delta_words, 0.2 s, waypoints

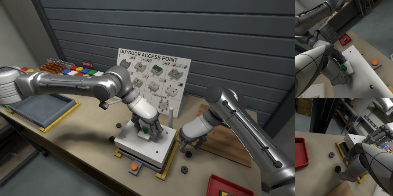R 138 523 303, 0 100 1, -98 0 -19, 23, tips 14 24 134, 16 78 135, 7 47 80, -11 44 71. L -29 457 339, -1 100 0, -89 -1 47, 44, tips 13 -17 134, 25 -78 135, 7 -78 135, -11 -47 60. Base. Camera 573, -4 64 77, 100 6 0

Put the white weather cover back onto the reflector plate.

R right 0 close 1t500501500i500500500m500500500r500499500 L up 1 close 15t499470493i498516496m499514496r500500500
